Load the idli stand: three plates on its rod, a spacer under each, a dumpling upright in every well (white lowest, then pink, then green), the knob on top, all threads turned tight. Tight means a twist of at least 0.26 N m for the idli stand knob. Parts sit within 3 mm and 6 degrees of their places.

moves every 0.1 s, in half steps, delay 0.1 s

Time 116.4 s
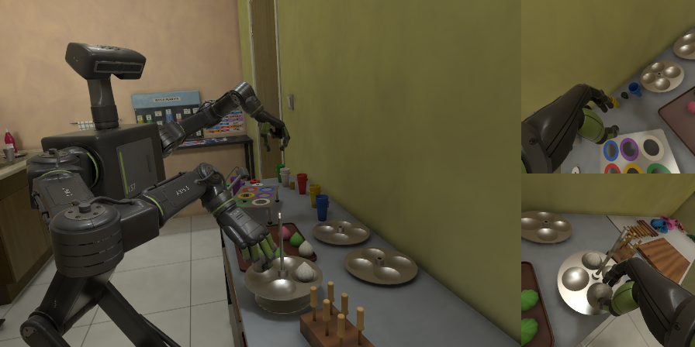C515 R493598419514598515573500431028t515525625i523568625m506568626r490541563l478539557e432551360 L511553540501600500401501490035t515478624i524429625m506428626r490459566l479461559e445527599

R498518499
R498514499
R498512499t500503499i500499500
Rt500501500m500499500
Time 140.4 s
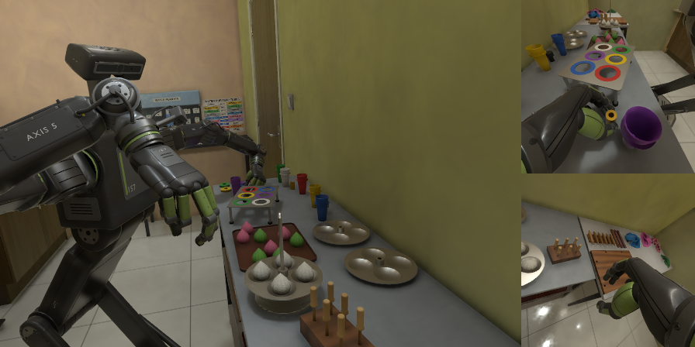C515 R469554366499600500583501445042t515518624i524576625m507575625r490540566l478539559e385532344 L478613602447581474456500590018t515472625i524438626m506438626r490459566l479461559e440543603

Lt500492498i499502499m500503498r500500499l500500499
Lt501487497i499503499m500505498r500500497l500500497
Li499504498m500505498
Lm500506498r500500497l501500497
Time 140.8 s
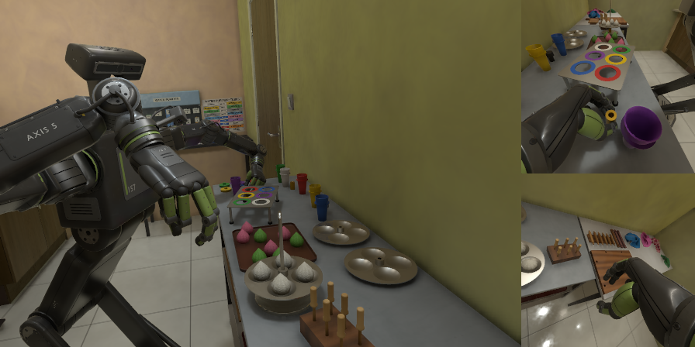C515 R469554366499600500583501445042t515518624i524576625m507575625r490540566l478539559e385532344 L478614602447581474456500590017t515470624i523438626m506438626r490460564l479460558e440543603

Li499505498r500500497l501499498
Ll501499498
Lt501489497r500500497l500500498
L499490497t501488497l500500498
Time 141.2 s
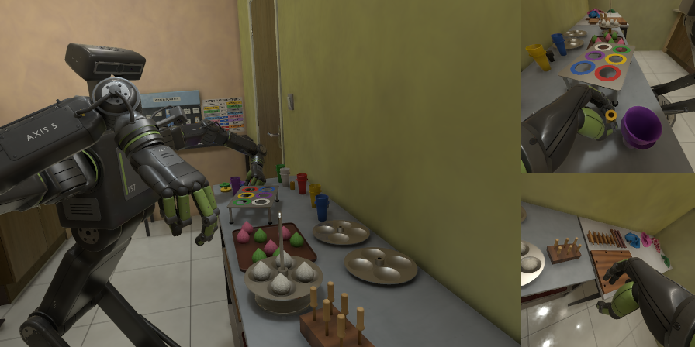C515 R469554366499600500583501445042t515518624i524576625m507575625r490540566l478539559e385532344 L478614602447581474456500590017t515470624i523438625m507439626r490460561l479460555e440543603

L499472497r500499497l500500498
L499446497r500499497l500499498
L499416497l500499498
L500400488
